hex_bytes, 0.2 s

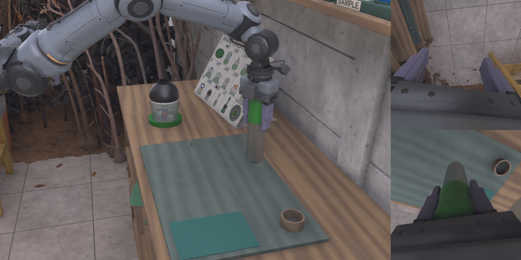R 167 477 1009, 1 100 -1, 71 -1 -71, 50. L -618 576 1599, 0 100 0, -100 0 3, 94. Base. Camera 716, 0 45 89, 100 0 0

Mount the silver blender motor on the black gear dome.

8AB5CE76880080080092B800800800800800800000800800800
